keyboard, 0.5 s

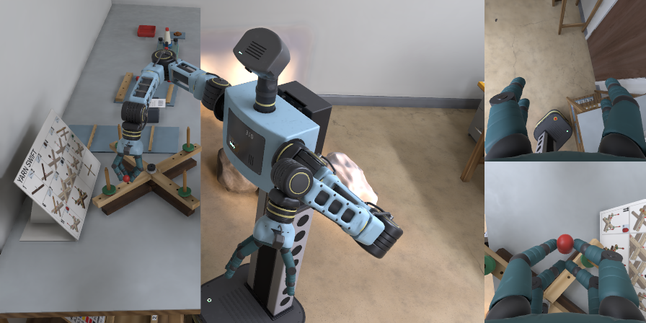R -314 1000 1169, -10 93 -35, -99 -11 -3, 18, tips 19 -17 131, 19 18 131, -19 6 130, -19 -6 130. L 94 760 589, -21 88 -43, -98 -16 14, 112, tips 19 66 131, 19 -66 131, -19 -66 131, -19 66 131. Base. Camera 1196, 5 61 79, 100 -7 0

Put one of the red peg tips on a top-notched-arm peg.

R> a31 r34 w26 k20 e3 l2 x15 index 0 -1 -1
